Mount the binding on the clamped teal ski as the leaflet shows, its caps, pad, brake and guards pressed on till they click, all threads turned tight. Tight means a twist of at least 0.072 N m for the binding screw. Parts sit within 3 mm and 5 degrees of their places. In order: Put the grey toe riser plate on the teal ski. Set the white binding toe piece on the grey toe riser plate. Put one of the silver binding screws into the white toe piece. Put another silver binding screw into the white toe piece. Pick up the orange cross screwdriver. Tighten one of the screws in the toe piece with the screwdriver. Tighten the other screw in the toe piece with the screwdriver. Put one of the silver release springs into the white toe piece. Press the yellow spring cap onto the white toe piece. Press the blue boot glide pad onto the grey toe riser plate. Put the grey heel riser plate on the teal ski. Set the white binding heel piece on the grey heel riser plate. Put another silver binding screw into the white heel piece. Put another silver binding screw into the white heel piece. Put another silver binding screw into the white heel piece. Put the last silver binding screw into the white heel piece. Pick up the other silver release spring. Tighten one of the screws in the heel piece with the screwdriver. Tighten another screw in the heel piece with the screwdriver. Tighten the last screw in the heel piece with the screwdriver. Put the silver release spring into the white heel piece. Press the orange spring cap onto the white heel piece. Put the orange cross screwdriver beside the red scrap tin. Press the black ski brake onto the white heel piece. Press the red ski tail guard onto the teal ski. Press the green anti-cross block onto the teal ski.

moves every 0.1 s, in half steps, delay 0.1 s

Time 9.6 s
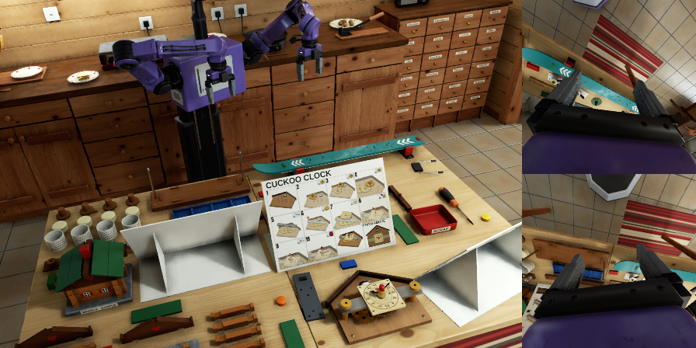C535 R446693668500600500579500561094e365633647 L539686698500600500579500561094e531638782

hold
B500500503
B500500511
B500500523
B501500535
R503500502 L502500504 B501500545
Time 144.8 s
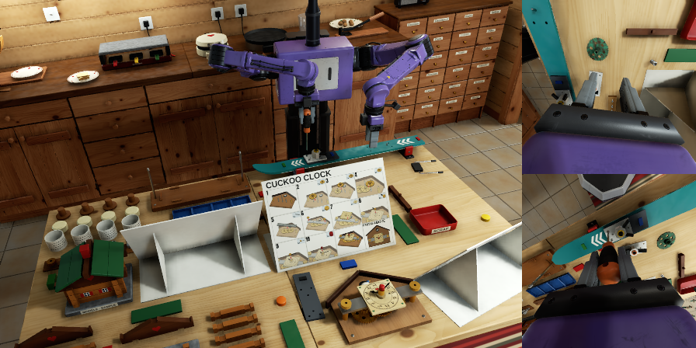C535 R532713645502600502600498502033e451648661 L590721610500600500507500400042e644655669

R501524498500508500500
R500518497500548500500
R500510497500596500500
R498508496500632500500
R498508496501650498500
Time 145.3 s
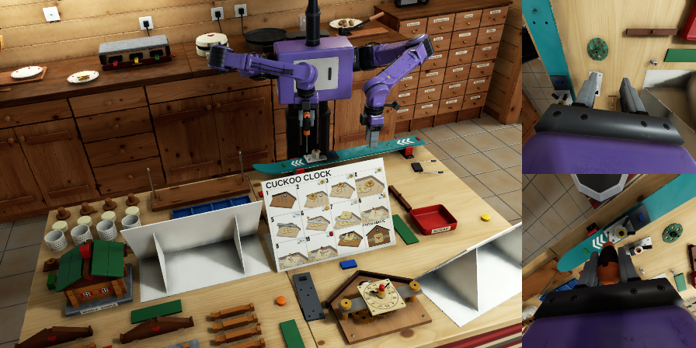C535 R532716645502600501598498480033e450649661 L590720610500600500507500400042e644654669

R498508496501656498500
R498508499500658500500
R498508499500658500500
R498508499500658500500
R500508497500658500500
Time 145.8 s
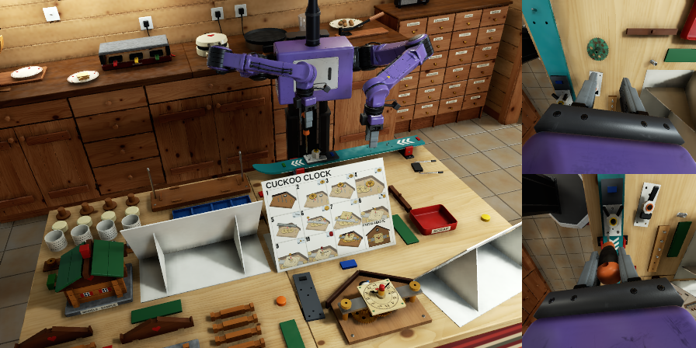C535 R531716645502600499527498404033e449650661 L590721610500600500507500400042e644655669

R501508498500658500500
R501508498500658500500
R501508498500658500500
R501508498500656500500
R502508497500656500500
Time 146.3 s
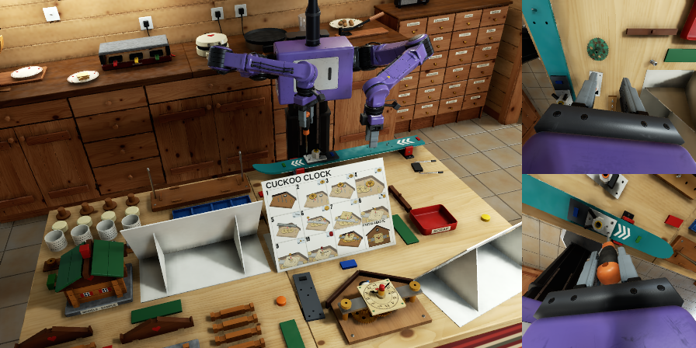C535 R531716646500600497418499442033e450650660 L590721610500600500507500400042e644655669

R504508498500658503500
R504508498500658503500
R502508497500658503500e502506494
R502508497500658500500
R501508496500658500500
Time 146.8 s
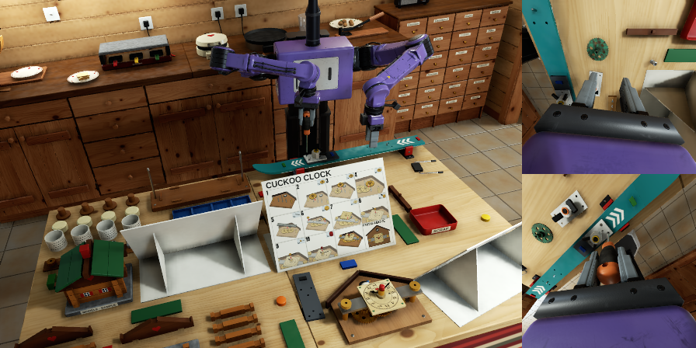C535 R532716646497600499407498538033e452650659 L590721610500600500507500400042e644655669

R502506494500658500500
R502504494502658501500
R502500494502650501500
R501494496502608501500
R500490497500550500500
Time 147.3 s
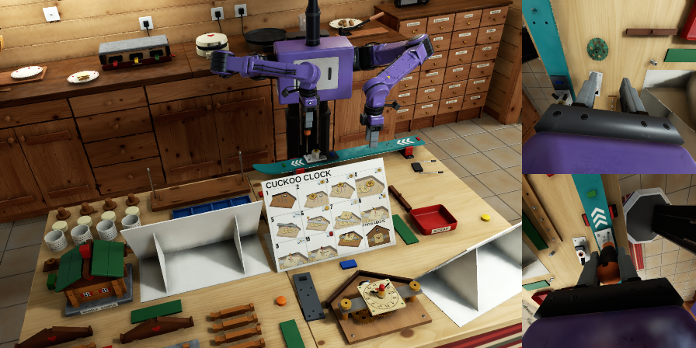C535 R532716645498600502493498600033e452653658 L590721610500600500507500400042e644654669

R501490498500472500500
R500494500500408500500
R501500498500368500500
R500502497500350500500
R498502499500346500500
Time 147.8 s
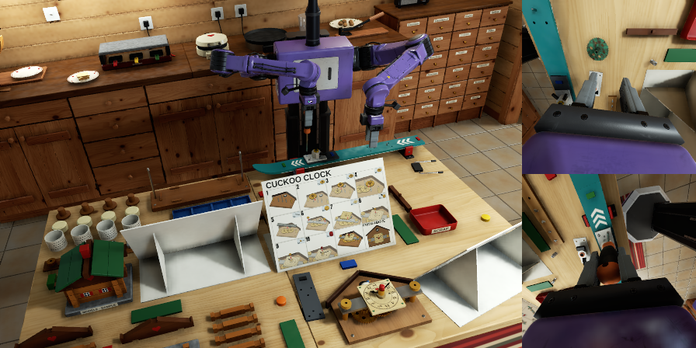C535 R532714645498600501476498597033e452652658 L590721610500600500507500400042e644654669

R498502499500344500500
R498500499500344500500
R500500497500344500500
R498502496500344500500
R498502496500344500500
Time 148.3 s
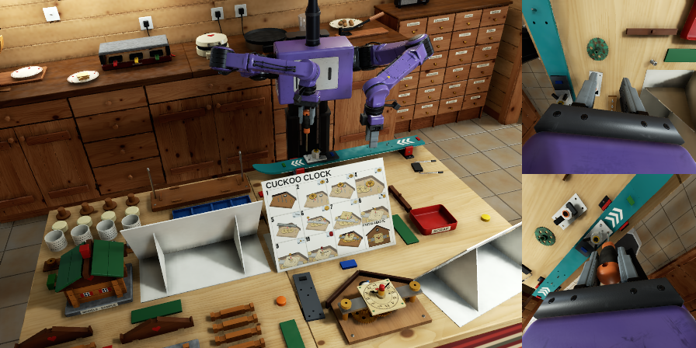C535 R531714646498600498402498522033e451650660 L590721610500600500507500400042e644654669

R499502494501344498500
R499502494501344498500
R501502496501344498500
R501502496500344500500
R501502496500344500500
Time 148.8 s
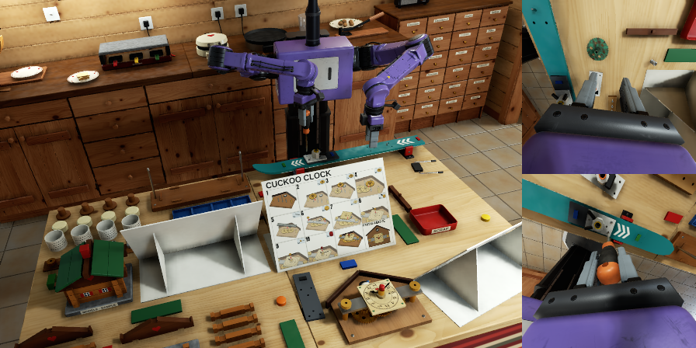C535 R531714645501600497438498422033e450649661 L590721610500600500507500400042e644654669

R501502496500344500500
R502502494500344500500
R504502495501344498500
R504502495501344498500
R502502497501344498500
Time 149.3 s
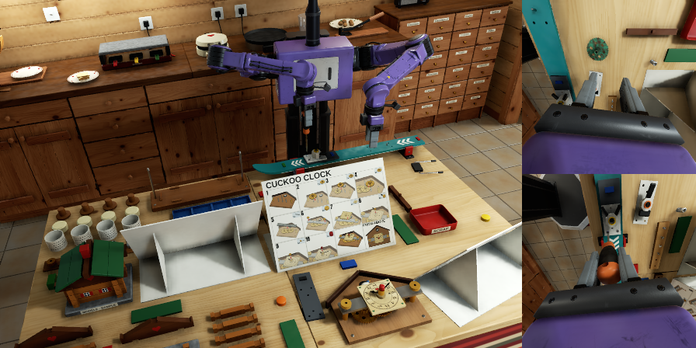C535 R531714645503600499543498410033e449649661 L590721610500600500507500400042e644654669

R502502497500344500500
R504502498500350500500
R504502498500392500500
R502502497500440500500
hold
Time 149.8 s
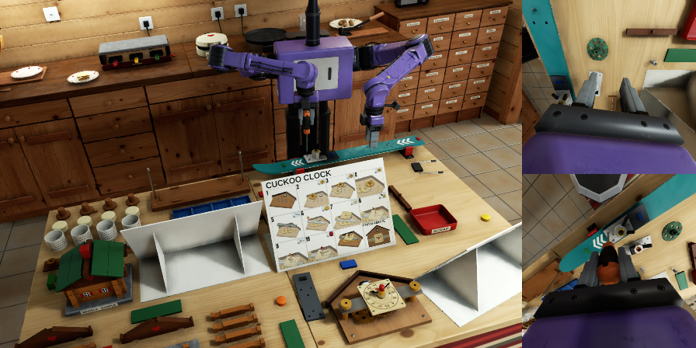C535 R532714645502600502600498497033e451648661 L590721610500600500507500400042e644654669

hold
hold
hold
R501504498
R501508498
R501512498
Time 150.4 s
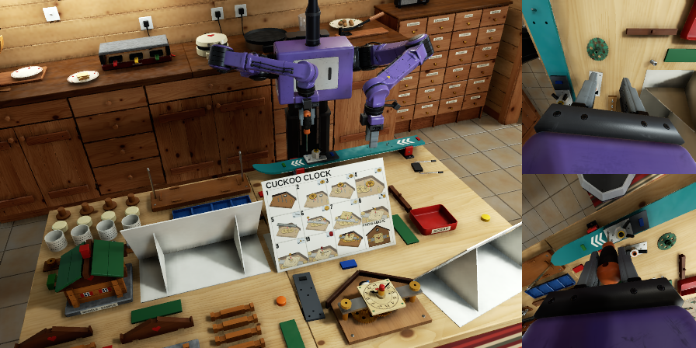C535 R532714645502600502600498502033e451648661 L590721610500600500507500400042e644654669

R500516497500508500500
R500514497500548500500
R498510499500596500500
R498506499500634500500
R498506499500650500500
